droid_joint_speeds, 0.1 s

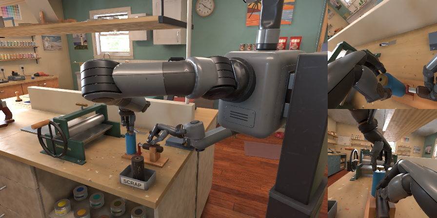R joints 22 24 -74 100 -51 -45 120, 457 155 103, 39 62 -68, 86 1 51, 0, tips 16 40 123, 24 49 124, 6 50 124, -13 41 62. L joints 62 81 -83 121 53 -37 45, 555 197 139, -2 1 -100, -88 47 2, 39, tips 17 -19 124, 26 -75 125, 6 -74 124, -13 -41 66. Torso joints 751. Base. Camera -234 692 529, 71 -64 -29, -67 -74 -1

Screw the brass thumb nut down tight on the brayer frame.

[0.00, 0.00, 0.00, 0.00, 0.00, 0.00, 0.00, 1.00, 0.000, 0.000, 0.000, 0.000, 0.000, 0.000, 0.000, 0.000, 0.000, 0.000, 0.000, 0.000, -0.26, -0.42, 0.26, 0.16, -0.94, -1.65, 2.22, 0.59, 0.000, 0.000, 0.000, 0.000, 0.000, 0.000, 0.000, 0.000, 0.000, 0.000, 0.000, 0.000, 0.000, 0.000, 0.000, 0.00]
